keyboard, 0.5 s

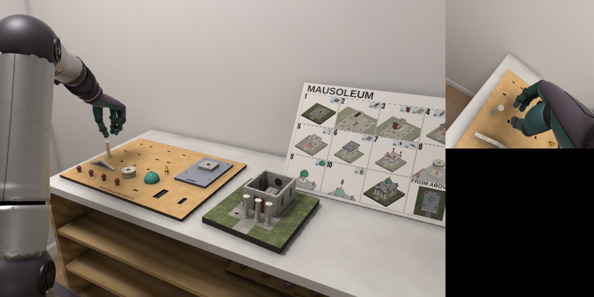R -345 378 1005, 0 100 0, 51 0 86, 16, tips 15 31 125, 24 62 126, 6 62 125, -10 40 66, -21 39 60. Base. Camera 486, 0 40 92, 100 0 0

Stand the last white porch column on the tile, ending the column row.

> a7 f15 w5
